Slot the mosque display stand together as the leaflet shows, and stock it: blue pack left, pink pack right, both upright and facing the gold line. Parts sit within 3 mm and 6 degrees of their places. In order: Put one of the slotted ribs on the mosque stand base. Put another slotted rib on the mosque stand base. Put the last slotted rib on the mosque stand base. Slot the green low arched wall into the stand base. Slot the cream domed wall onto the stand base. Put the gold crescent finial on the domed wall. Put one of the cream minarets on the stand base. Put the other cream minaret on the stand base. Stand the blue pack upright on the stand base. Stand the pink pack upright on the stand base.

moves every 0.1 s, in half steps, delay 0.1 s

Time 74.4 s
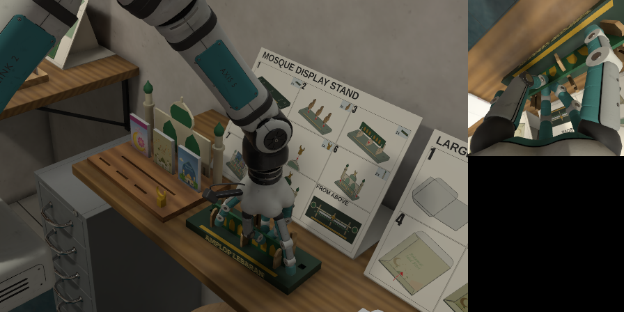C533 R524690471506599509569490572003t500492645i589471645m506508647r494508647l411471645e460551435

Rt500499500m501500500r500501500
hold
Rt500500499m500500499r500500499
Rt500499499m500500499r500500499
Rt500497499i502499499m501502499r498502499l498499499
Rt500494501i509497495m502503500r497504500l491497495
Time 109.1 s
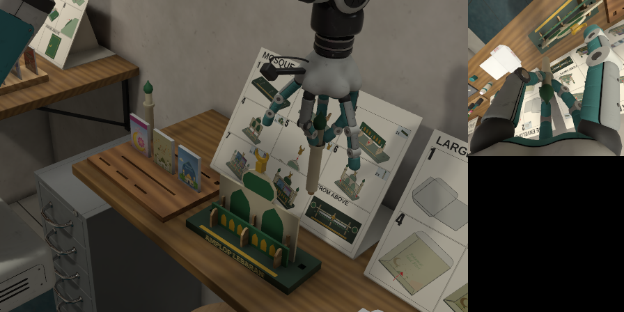C533 R543632467499600500569501573011t500485646i589471645m508511646r493510646l411471645e453543428

R495556476
R497568489
R498572496
R499572499
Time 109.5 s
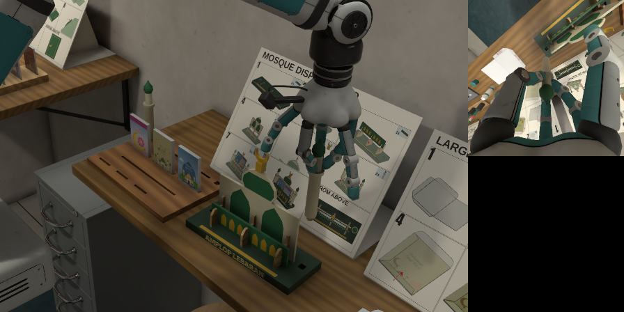C533 R543645462499600500569501573011t500485646i589471645m508511646r493510646l411471645e456545428

R499570499
R499570499
R499566499
R499550499
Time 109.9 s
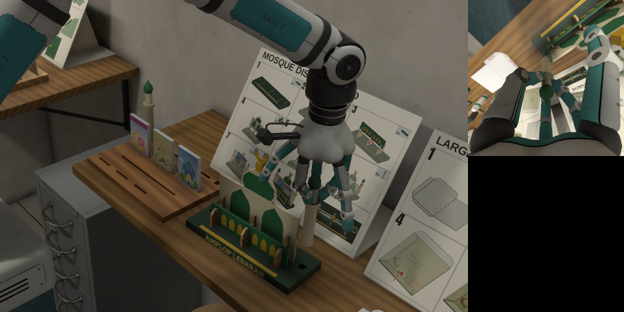C533 R543659462499600499569501573011t500485646i589471645m508511646r493510646l411471645e460548429

R497532500
R497516500
R497504497m495492495r505493496
hold
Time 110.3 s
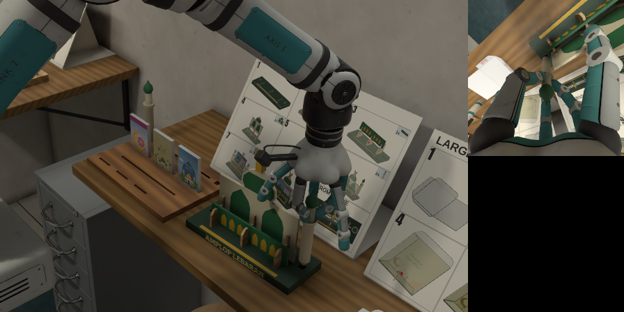C533 R543668462499600500569501573011t500485646i589471645m508511646r493510646l411471645e463551431

hold
hold
hold
R497498500
hold
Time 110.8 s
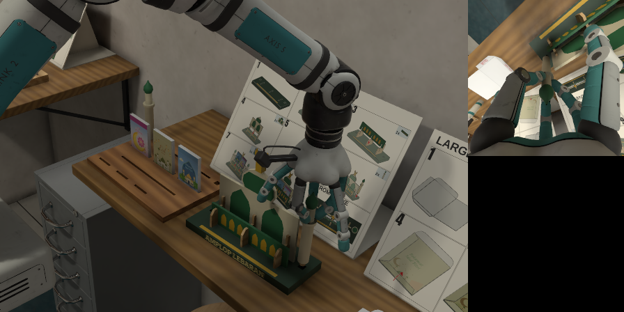C533 R543668462499600500569501573012t500485646i589471645m508511646r492510647l411471645e463551430

R499498501
hold
hold
hold
R497502497
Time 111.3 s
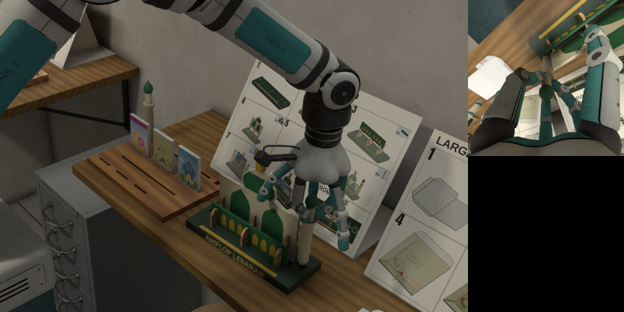C533 R543668462499600500569501573012t500485646i589471645m508511646r492510647l411471645e463551431

R496504496501498499500
R497504497
R499502499
R499504499
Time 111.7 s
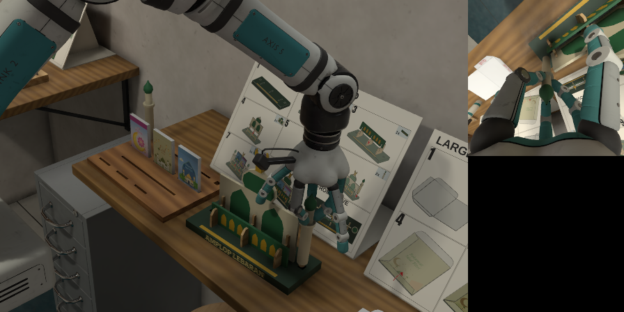C533 R542669462499600500568500573012t500485646i589471645m508511646r492510647l411471645e463551430

R499506499
R499506499
R499504499
hold
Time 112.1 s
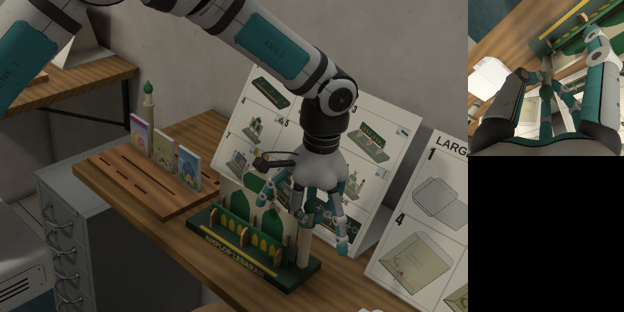C533 R542670462499600500568500573012t500485646i589471645m508511646r493510647l411471645e463551431

hold
R499498499
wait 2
R499500499
R500502500
R500506500
R499506499
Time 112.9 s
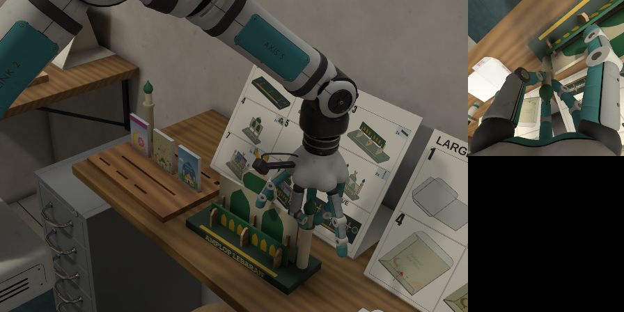C533 R542671462499600500568500573012t500485646i589471645m508511646r493510647l411471645e464552431

R499504499
Rt500508495m497494496r504495496
Rt500503499m499498499r501498499
Rt500499500m500501500r500501500
Rr499501500
Rt500499500m500501500
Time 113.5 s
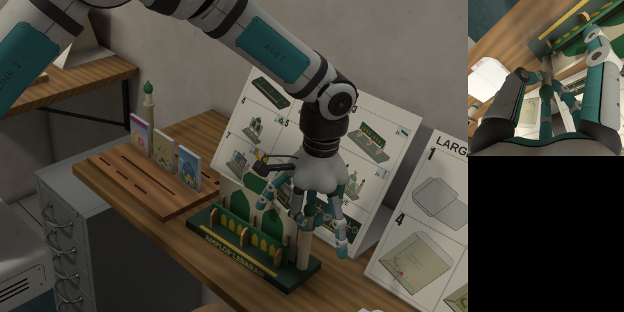C533 R542672462499600500568500573014t500484647i589471645m509512647r492511647l411471645e464552431

Rm501501500r499501500
Rt500497500m502502500r498502500
Rt500493500i508497496m504505500r495507500l492497496
Rt500492500i515495491m504506500r495508500l487496492
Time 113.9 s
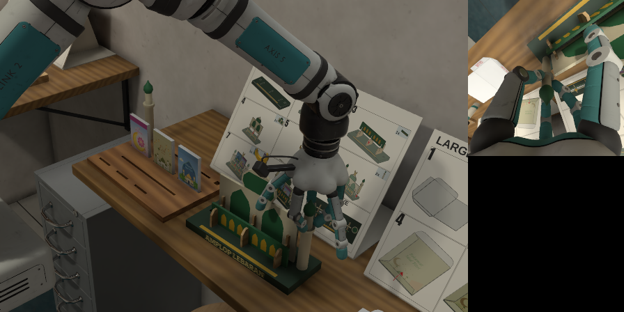C533 R542672462499600500568500573018t500482647i589471645m510514647r491512647l411471645e464552431

Rt500496500i516495490l485495491
Ri514496490l487496491
Ri509497493m501501500l489496491
Ri507498494l495498495
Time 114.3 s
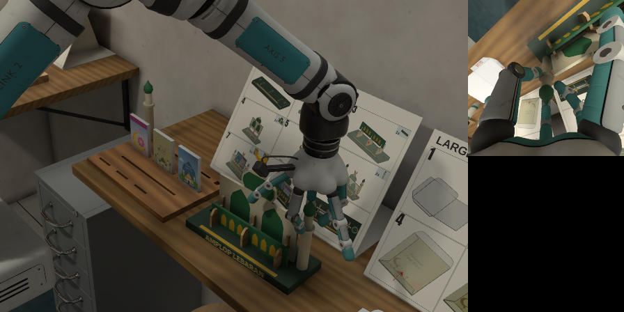C533 R542672462499600500568500573032t500476647i608465633m514519647r486519647l393465634e464552431

Rl494498494
Rl495499495
hold
hold
R499484499l498499498
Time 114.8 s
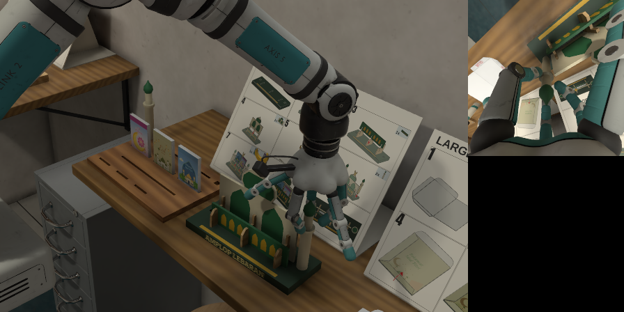C533 R542672462499600500568500573032t500476647i612464629m514519647r486520647l392465633e464552431

R499468499
R499446499
R499428499
R499418499
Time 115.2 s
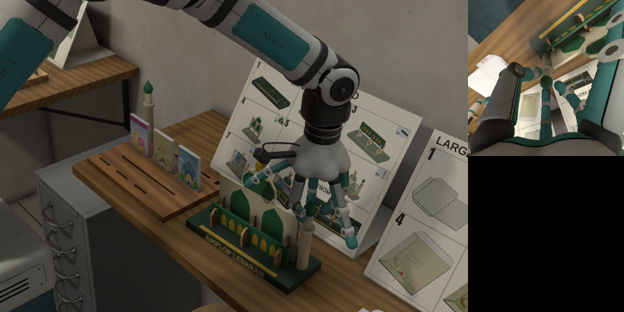C533 R542661462500600500568500573032t500476647i612464629m514519647r486520647l392465634e460548429

R497416503
R495424517
R489438537
R480464561499502501500
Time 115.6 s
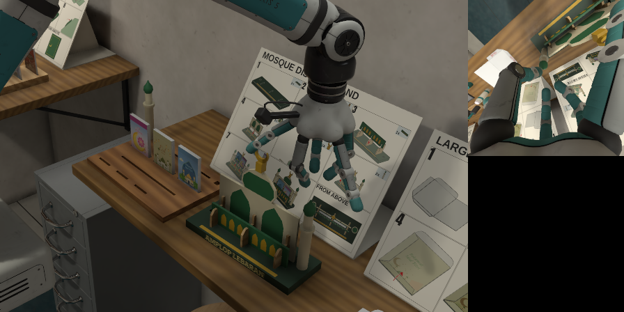C533 R542647465500600500568500573032t500476647i612464629m514519647r486520647l392465634e455545428

R473484580
R462500588500502500500
R454504589
R444506585
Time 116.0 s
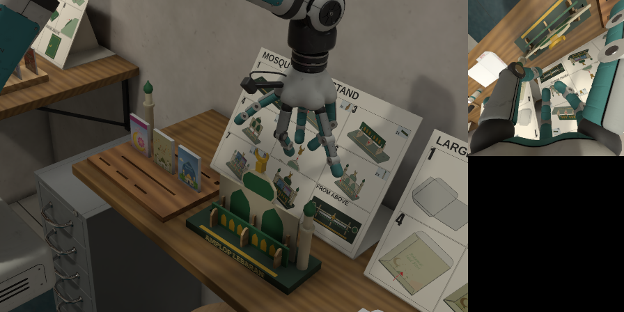C533 R535644483499600499569501572032t500476647i612464629m514519647r486520647l392465634e453545434

R438506582
R435506579503502500500
R434506578
R432508576
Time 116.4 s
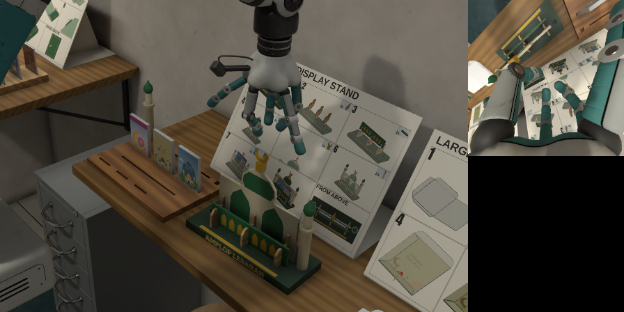C533 R520646504500600500570500571032t500476647i612464629m514519647r486520647l392465634e447545442

R431508575500502500500
R431506575
R431506575
R432506574501502501500
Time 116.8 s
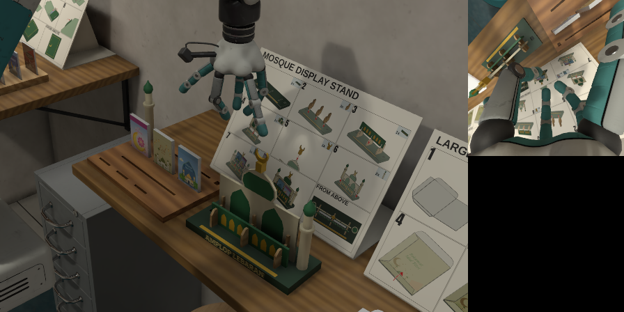C533 R504648521500600499571500571032t500476647i612464629m514519647r486520647l392465634e443546449

R432506574
R431506575
R432506576
R432506574
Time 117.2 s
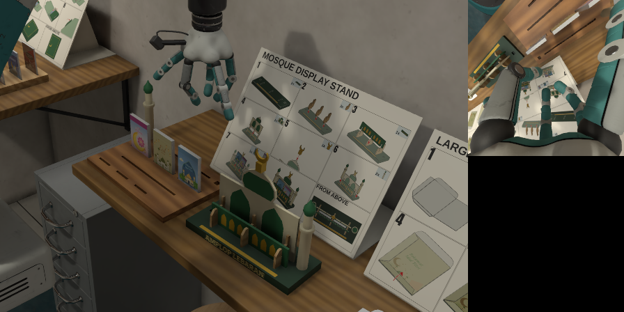C533 R489650538500600499571501570032t500476647i612464629m514519647r486520647l392465634e439550458

R432508574501502501500
R432506574
R431506575501502499500
R431506575
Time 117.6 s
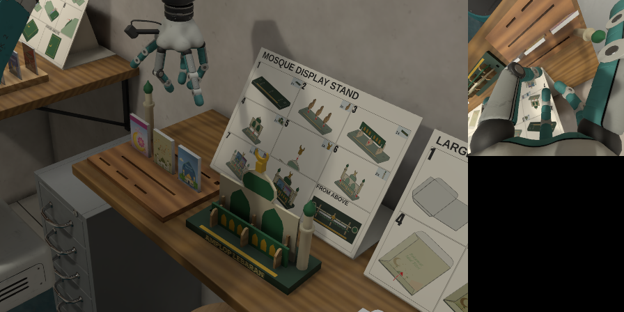C533 R476651553500600499572501569032t500476647i612464629m514519647r486520647l392465634e436554465

R432506574
R439508566501502501500
R449512556
R467516537
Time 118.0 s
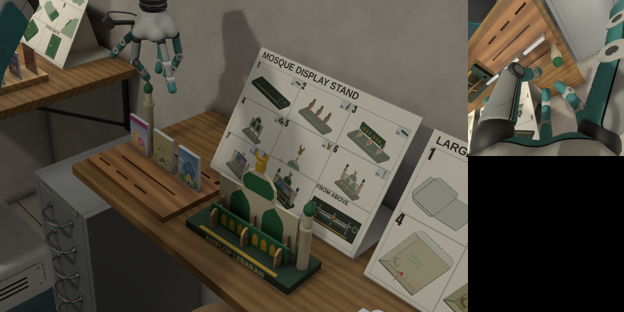C533 R460654571500600499573500568032t500476647i612464629m514519647r486520647l392465634e430564477

R482516519
R492508506
hold
hold
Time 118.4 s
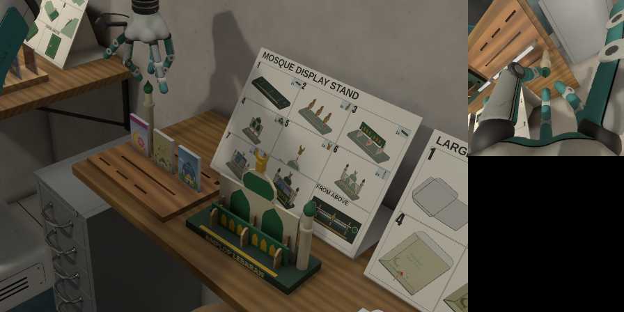C533 R458657574500600500573500568032t500476647i612464629m514519647r486520647l392465634e429567479

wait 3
R501498496
R503498494
hold
hold
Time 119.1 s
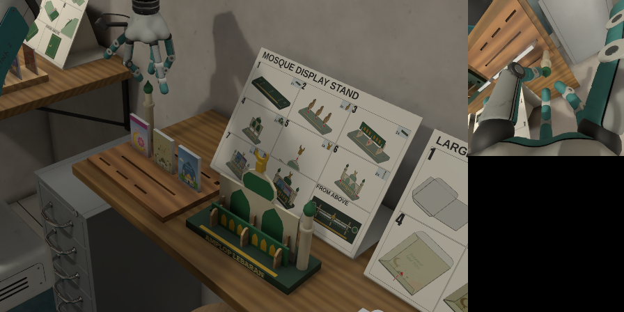C533 R458657573500600500573500568032t500476647i612464629m514519647r486520647l392465634e429567479

hold
R498506496
R498516496
R499530499
R499542499
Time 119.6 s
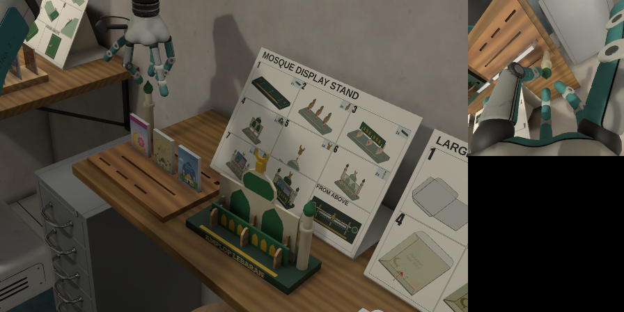C533 R458659573500600500573500568032t500476647i612464629m514519647r486520647l392465634e429567479

R500546497
R500542497501500499500
R498534496
R498522496
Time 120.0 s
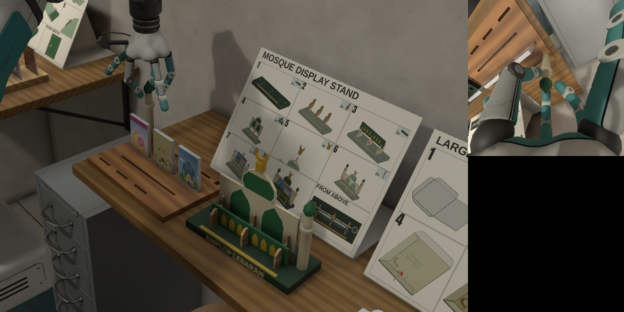C533 R458670574500600500573500568032t500476647i612464629m514519647r486520647l392465634e430571482

R500510497
hold
hold
Rt500502500m499499500r501498500l495498495
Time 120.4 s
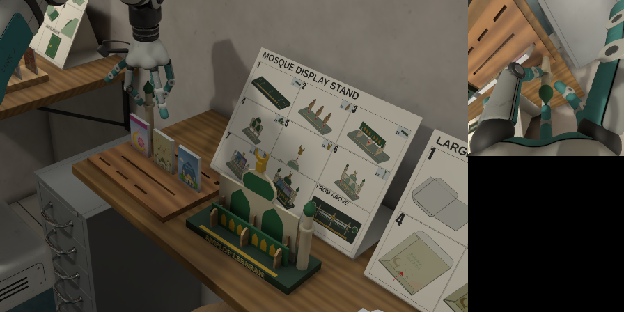C533 R458672573500600500573500568032t500476647i612464629m514519647r486520647l392465634e430572482

Rt500506500m497496500r503495500
hold
Rt500506500m497496500r503495500l496499496
Rt500506500m497496500r504495500
Rt500506500m497496500r504495500
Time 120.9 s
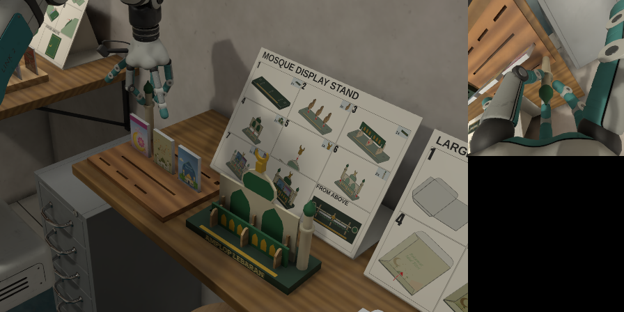C533 R458672573500600500573500568021t500482647i612464629m511516647r489515647l391464633e430572482

Rt500506500m497496500r504495500
Rt500502499m499499499r501498499
Rt500506496i499500501m497496497r503495496l497499497
Rt500510494i496501504m495493495r506492494l500501500
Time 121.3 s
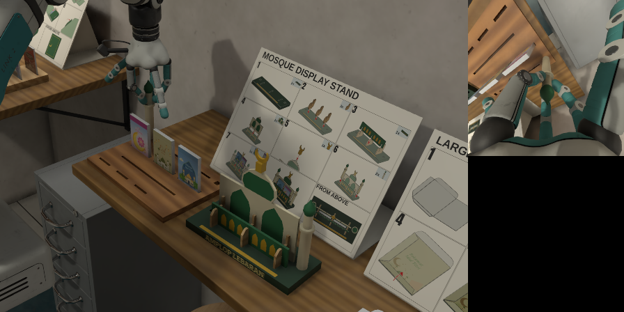C533 R458672573500600500573500568014t500486648i612464629m510513647r491512648l391465633e430572482

Rt500512493i494502505m494491495r507491494l503501503
Ri494502505l505502504
Ri494502505m494492495l505501503
Ri494502505l504501503
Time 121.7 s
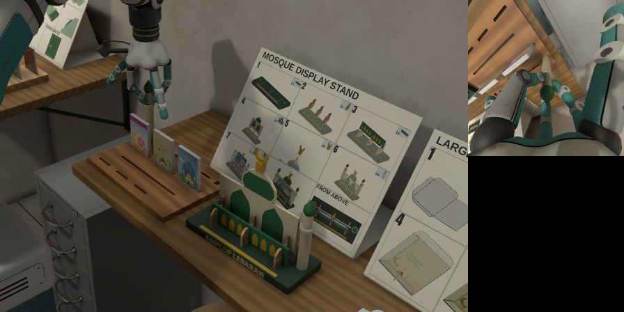C533 R458672573500600500573500568012t500487647i607465634m509513647r492511647l395466636e430572482

Ri494502504l506502504
R500494497i494502504l506502504
R500484497i494502504l504501502
R501470496i493502504l503501502
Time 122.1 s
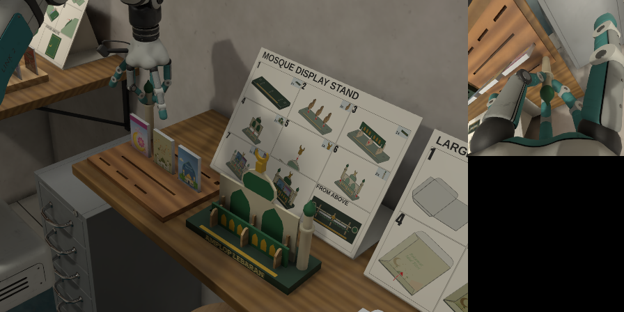C533 R458672573500600500573500568012t500487647i600468639m509513647r492511647l402468641e430572482

R505452491l503501502
R511440483
R525446463i496501502
R541458443500498500500
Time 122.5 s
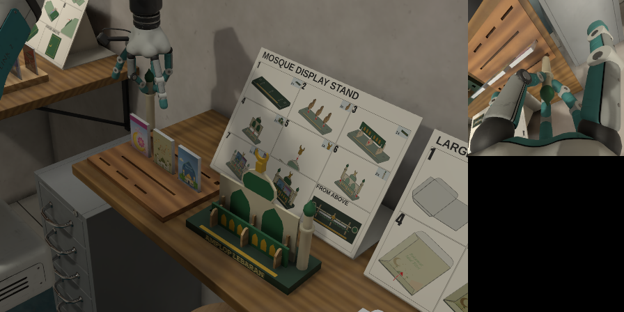C533 R460661571500600500573499568012t500487647i593470643m509513647r492511647l406469643e430565477

R552466428i496501502
R556470421500498500500
R558470417500498500500
R559470418500498500500
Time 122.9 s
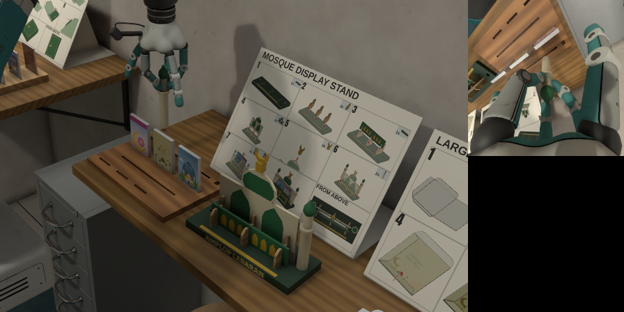C533 R471655556500600501572499569012t500487647i589471645m509513647r492511647l406469644e434554466

R559470418500498500500
R559470418500498500500
R559470418500498500500
R559470418
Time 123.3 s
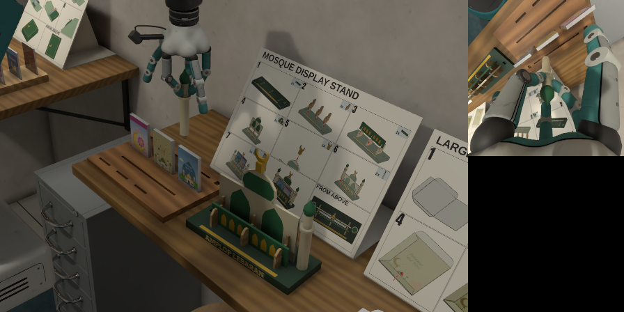C533 R483649540500600502571499570012t500487647i589471645m509513647r492511647l406469644e436548457

R556470415497498500500
R552470411497496500500
R543470411
R532474412500498500500
